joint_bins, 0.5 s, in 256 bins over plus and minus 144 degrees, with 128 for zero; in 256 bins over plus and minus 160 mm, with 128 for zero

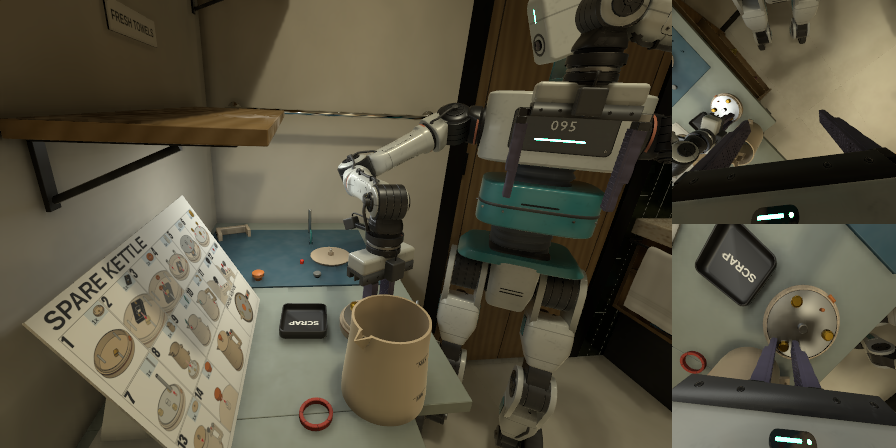R joints 53 44 -56 87 64 -94 -25, 503 -292 844, 0 0 -100, -86 52 0, 26. L joints 110 3 -84 75 -72 102 -106, 439 -37 1137, 0 0 -100, 0 100 0, 128. Torso joints 396. Base. Camera 1043 -163 1261, -86 -36 -35, -40 91 5

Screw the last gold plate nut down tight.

132 130 121 128 132 131 72 53 128 128 128 128 128 128 128 255 128 128 128 128
